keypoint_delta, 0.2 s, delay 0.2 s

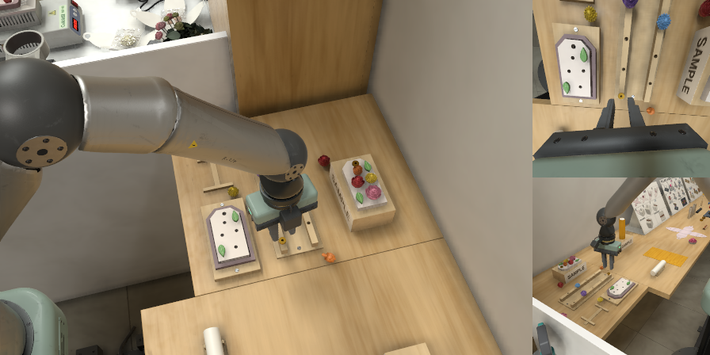R 1 811 450, 0 100 0, 92 0 40, 22. Camera 1684, -3 82 57, 100 4 0

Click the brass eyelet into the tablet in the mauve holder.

R499518502
